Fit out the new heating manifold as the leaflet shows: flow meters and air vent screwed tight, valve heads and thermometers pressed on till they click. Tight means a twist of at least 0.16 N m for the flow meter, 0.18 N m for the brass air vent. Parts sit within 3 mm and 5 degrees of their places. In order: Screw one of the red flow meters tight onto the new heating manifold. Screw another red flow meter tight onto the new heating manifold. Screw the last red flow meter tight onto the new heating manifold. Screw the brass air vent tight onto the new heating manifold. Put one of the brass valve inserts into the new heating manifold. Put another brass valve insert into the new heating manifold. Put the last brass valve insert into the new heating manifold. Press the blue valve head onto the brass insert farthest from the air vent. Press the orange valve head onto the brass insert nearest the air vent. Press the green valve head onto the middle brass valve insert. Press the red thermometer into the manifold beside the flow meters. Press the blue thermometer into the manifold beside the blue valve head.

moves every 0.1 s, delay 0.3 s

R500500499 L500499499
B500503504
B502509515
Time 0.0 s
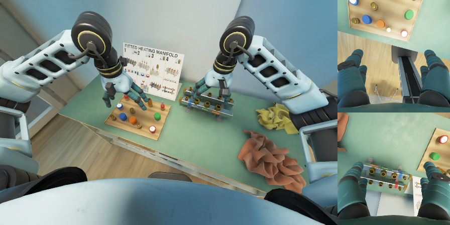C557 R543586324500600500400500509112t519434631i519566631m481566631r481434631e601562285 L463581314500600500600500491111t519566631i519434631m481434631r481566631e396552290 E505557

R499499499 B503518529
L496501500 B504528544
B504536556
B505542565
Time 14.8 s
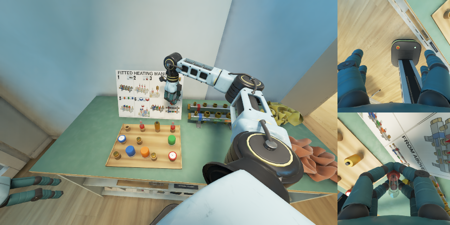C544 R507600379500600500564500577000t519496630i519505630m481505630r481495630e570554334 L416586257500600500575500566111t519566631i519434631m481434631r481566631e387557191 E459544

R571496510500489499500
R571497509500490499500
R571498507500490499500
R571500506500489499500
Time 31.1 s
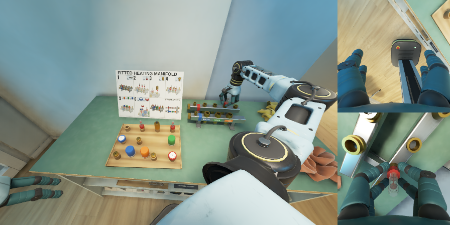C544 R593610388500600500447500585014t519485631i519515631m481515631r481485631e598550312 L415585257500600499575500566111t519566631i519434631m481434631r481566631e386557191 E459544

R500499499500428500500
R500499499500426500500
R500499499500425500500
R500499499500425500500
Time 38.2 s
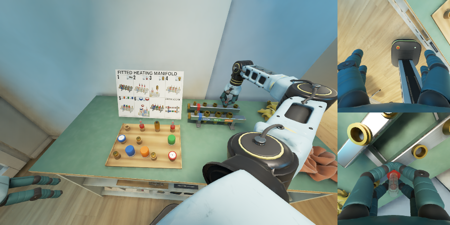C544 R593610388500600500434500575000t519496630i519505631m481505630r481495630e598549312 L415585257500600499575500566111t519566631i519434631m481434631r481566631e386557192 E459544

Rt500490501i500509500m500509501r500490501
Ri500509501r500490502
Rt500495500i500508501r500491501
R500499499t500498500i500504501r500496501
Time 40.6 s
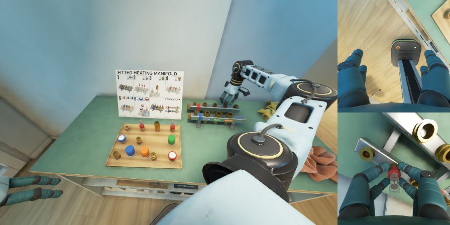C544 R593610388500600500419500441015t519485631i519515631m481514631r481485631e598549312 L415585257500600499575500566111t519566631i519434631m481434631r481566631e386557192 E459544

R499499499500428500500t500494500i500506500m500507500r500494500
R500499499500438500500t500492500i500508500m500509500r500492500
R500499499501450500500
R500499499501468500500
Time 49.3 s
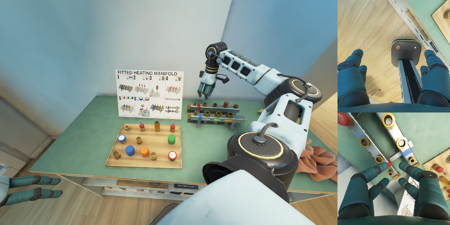C544 R550590380501600500443501418021t519481631i519518631m481518631r481482631e593550319 L415585257500600499575500566111t519566631i519434631m481434631r481566631e386557192 E459544

R419507474500441501500e457511528
R419508473500442501500
R420510474500442501500
R420511474500442501500
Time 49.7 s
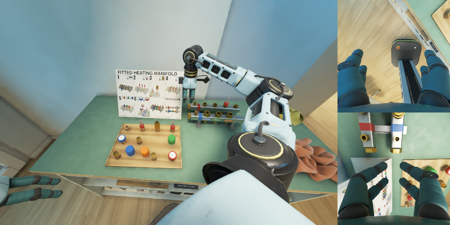C544 R524591372501600500503500400022t519481631i519519631m481519631r481481631e583554327 L415585257500600499575500566111t519566631i519434631m481434631r481566631e386557192 E459544

R420513474500442501500
R421516474500442501500
R423519475500444501500
R430522477500449501500
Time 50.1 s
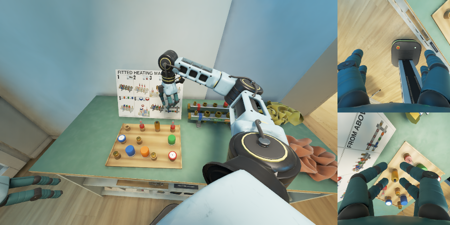C544 R499594365501600500562499422022t519481631i519519631m481519631r481481631e567558335 L416585257500600499575500566111t519566631i519434631m481434631r481566631e387557192 E459544

R440524480500456501500
R458523486501467501500
R474520491501478501500
R488513495501488501500
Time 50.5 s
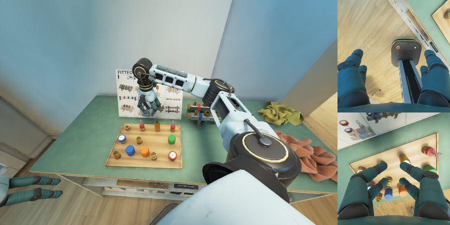C544 R477599358501600499594499466022t519481631i519519631m481519631r481481631e547561339 L416585257500600499575500566111t519566631i519434631m481434631r481566631e387557192 E459544

hold
R499503499500498501500
hold
hold
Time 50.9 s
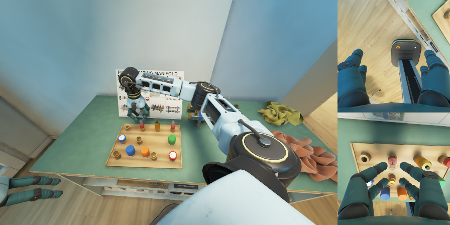C544 R464606354501600500600499501022t519481631i519519631m481519631r481481631e537563338 L416585257500600500575500566111t519566631i519434631m481434631r481566631e387557192 E459544

hold
R501499499
hold
R501503499t500502499i500496499m500496499r500504499
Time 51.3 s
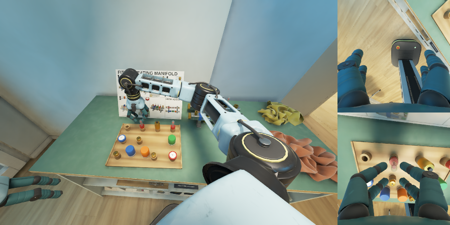C544 R463607353500600500600500504022t519481631i519519631m481519631r481481631e537564338 L416585257500600500575500566111t519566631i519434631m481434631r481566631e387557192 E459544

R501510500t500510497i500485495m500485495r500515495
R501521500t500503499i500495498m500495498r500505498
R501531500t500510497i500484494m500484494r500516494
R501536499t500499501i500500501m500500501r500501501
R501535499t500506498i500490497m500490497r500510497
R501528499t500499503i500503504m500503504r500497504
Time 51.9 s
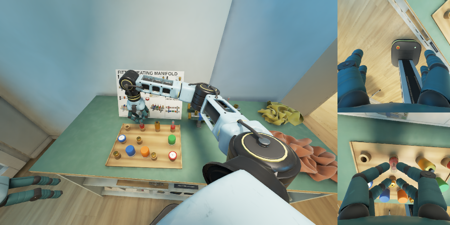C544 R463610353500600500600500504008t519487629i519511629m481511629r481489629e537565338 L416585257500600500575500566111t519566631i519434631m481434631r481566631e387557192 E459544

R501521499t500500502m500501503r500499503
R500513499t500500503i500502504m500501503r500499503
Rt500503501i500499502m500498501r500503501
Rt500505500i500497501m500496500r500504500
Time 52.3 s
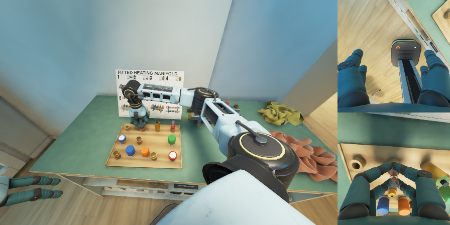C544 R463620353501600500600499504000t519490629i519505627m481507628r481494628e538569337 L416585257500600500575500566111t519566631i519434631m481434631r481566631e387557192 E459544

Rt500506500i500496500m500496500r500504500
Rt500507496i500489495m500489495r500511495
Rt500517491i500474485m500474485r500525485
Rt500525483i500463472m500463472r500537472
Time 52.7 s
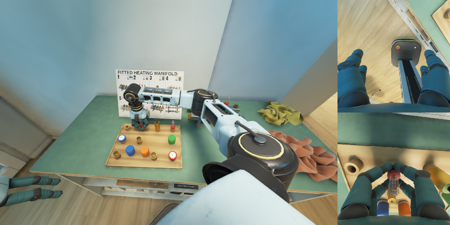C544 R463624354500600500600500504000t519491632i519507631m481508631r481493631e538570337 L416585257500600500575500566111t519566631i519434631m481434631r481566631e387557192 E459544

Rt500526484i500463471m500462471r500537471
R501499499m500463471
R501496499
R501490499
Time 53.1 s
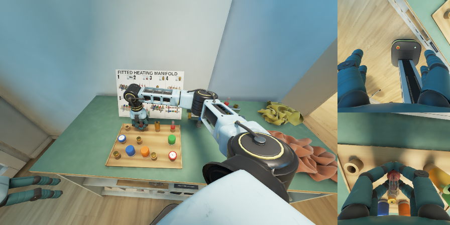C544 R463624353500600500600500504000t519494630i519505631m481506631r481495631e538570337 L416585257500600500575500566111t519566631i519434631m481434631r481566631e387557192 E459544

R504479500500499500500
R510469502500497500500
R522463506500494500500
R536462511500491500500
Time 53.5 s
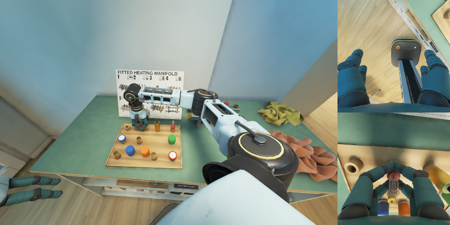C544 R463624353500600500600500504000t519495630i519505631m481505631r481495631e538570337 L416585257500600500575500566111t519566631i519434631m481434631r481566631e387557192 E459544

R549467515500486500500
R557472517500482500500
R561477518499478499500
R563481518499476499500
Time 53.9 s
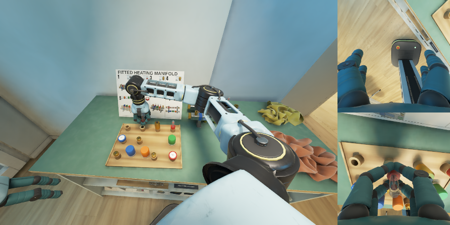C544 R468614355500600500600500509000t519495630i519505631m481505631r481495631e543566338 L416585257500600500575500566111t519566631i519434631m481434631r481566631e387557192 E459544

R564485519499476499500
R564488519500476499500
R565490519500475499500
R565491519500475499500
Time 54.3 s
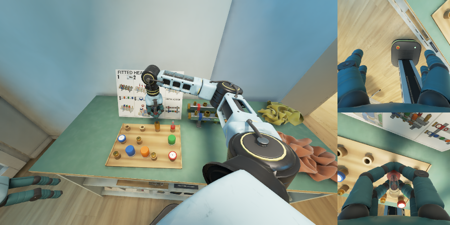C544 R486606361500600500595500530000t519495630i519505631m481505631r481495631e558561337 L416585257500600500575500566111t519566631i519434631m481434631r481566631e387557192 E459544

R565492519500475499500
R564493519500476500500
R564494519500476500500
R564495519500476500500
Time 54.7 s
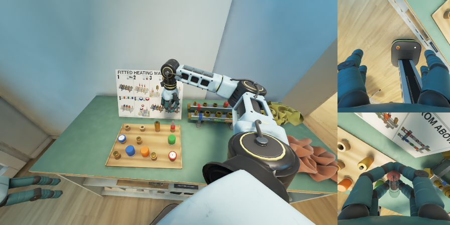C544 R504603366500600500586500552000t519495630i519505631m481505631r481495631e574558332 L416585257500600500575500566111t519566631i519434631m481434631r481566631e387557191 E459544

R565497518500475499500
R565498518500475499500
R564499518500475499500
R564500518500476499500
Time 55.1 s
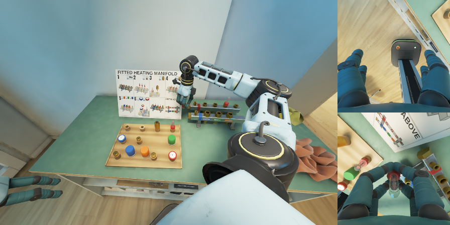C544 R526601374499600500567500575000t519495630i519505631m481505631r481495631e585554325 L415585257500600500575500566111t519566631i519434631m481434631r481566631e387557192 E459544

R564501519500476499500
R564503519500476500500
R563505518500477500500
R561507517501479499500
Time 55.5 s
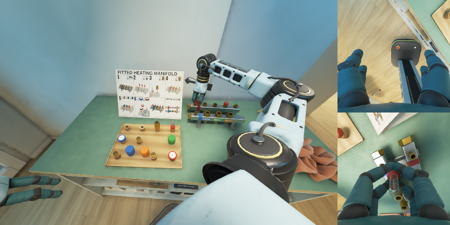C544 R547601380500600500544500590000t519495630i519505631m481505631r481495631e592551319 L415585257500600500575500566111t519566631i519434631m481434631r481566631e386557192 E459544

R552509514501483499500
R538511510501488499500
R524509506501492499500
hold
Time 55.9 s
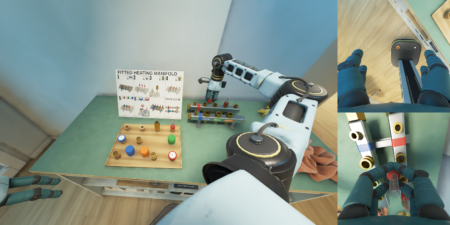C544 R566602386499600499520501598000t519495630i519505631m481505631r481495631e595549316 L415585257500600500575500566111t519566631i519434631m481434631r481566631e386557192 E459544

R505502500
R501500499
hold
hold
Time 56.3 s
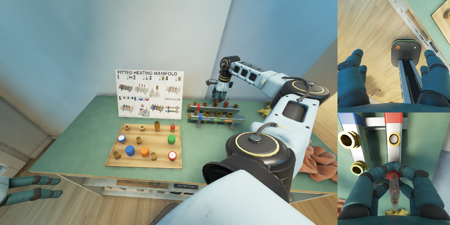C544 R576605389500600500510500600000t519495630i519505631m481505631r481495631e595549315 L415585257500600500575500566111t519566631i519434631m481434631r481566631e386557192 E459544

R500500499
R500501499
R500502499
R500503498
R500504498
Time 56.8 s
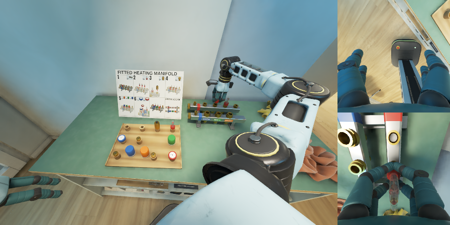C544 R577606390500600500509500600000t519495630i519505631m481505631r481495631e596549315 L415585257500600499575500566111t519566631i519434631m481434631r481566631e386557192 E459544

R500505498
R500505499
R500506499
hold
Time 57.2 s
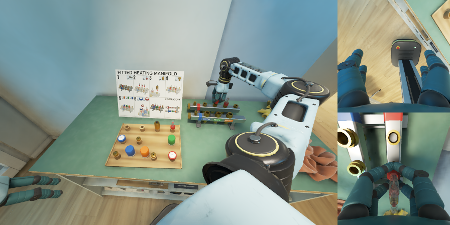C544 R577607390500600500509500600000t519495630i519505631m481505631r481495631e596549315 L415585257500600499575500566111t519566631i519434631m481434631r481566631e386557192 E459544

hold
hold
hold
R500500499500511500500
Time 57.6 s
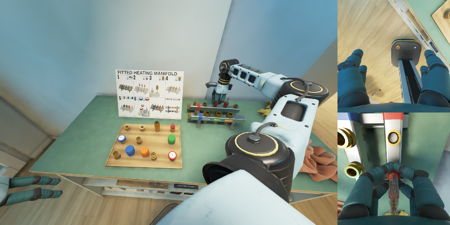C544 R577609390500600500509500600000t519495630i519505631m481505631r481495631e596549315 L415585257500600500575500566111t519566631i519434631m481434631r481566631e386557192 E459544

R500500499500524500500
R500500499500542500500
R500500499500557500500e500503501
R500501499500567500500
R500500499500571500500
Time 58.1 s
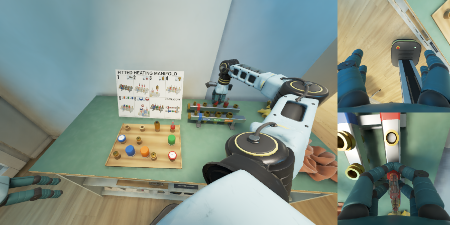C544 R577609390500600500518500598000t519495630i519505631m481505631r481495631e595549315 L415585257500600500575500566111t519566631i519434631m481434631r481566631e386557192 E459544

R500501499500573500500
R500500499501573500500
R500500499501573500500
R500500499501573500500
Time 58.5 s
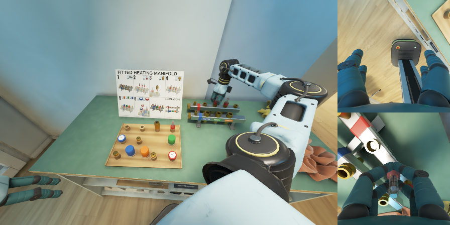C544 R577609390500600500567500574000t519495630i519505631m481505631r481495631e595549316 L415585257500600499575500566111t519566631i519434631m481434631r481566631e386557192 E459544

R500500499500573500500
R500501499500573500500
R500501499500573500500
R500500499500573500500e500503501
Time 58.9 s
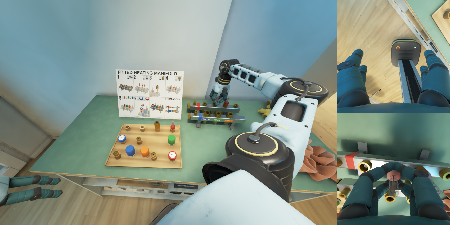C544 R577609390500600500600500504000t519495630i519505631m481505631r481495631e595549316 L415585257500600500575500566111t519566631i519434631m481434631r481566631e386557192 E459544

R500500499500573500500
R500500499500573500500
R500501499500573499500
R500501499500573499500
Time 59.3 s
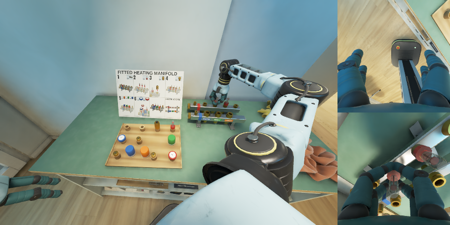C544 R577609390500600500565500424000t519495630i519505631m481505631r481495631e595549316 L415585257500600500575500566111t519566631i519434631m481434631r481566631e386557192 E459544

R500501499500574499500
R500500499500574500500
R500500499500573500500
R500500499500573500500
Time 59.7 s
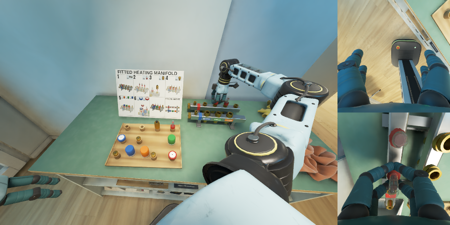C544 R577609390500600500491500400000t519495630i519505631m481505631r481495631e595549316 L415584257500600500575500566111t519566631i519434631m481434631r481566631e386557192 E459544

R500500499500573500500
R500500499501573500500
R500501499501573500500
R500501499500573500500e501503501
